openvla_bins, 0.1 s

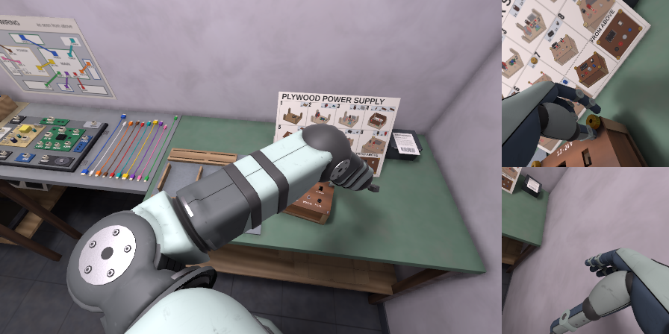R 520 277 56, 0 62 79, 69 -57 45, 81, tips 13 -10 103, 18 89 104, 3 90 105, -11 90 102. L 285 51 811, 0 61 79, -18 78 -60, 3, tips 1 -28 105, 25 -49 106, 5 -38 59, -9 -35 51. Base. Head 43 52. Camera 765, 0 -62 -79

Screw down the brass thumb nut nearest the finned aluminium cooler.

128 128 128 128 128 128 255 128 128 128 128 128 128 128 128 128 128 128 128 128 128 128 128 128 128 34 132 129 128 125 126 128 128 128 128 128 128 128 128 128 128 128 128
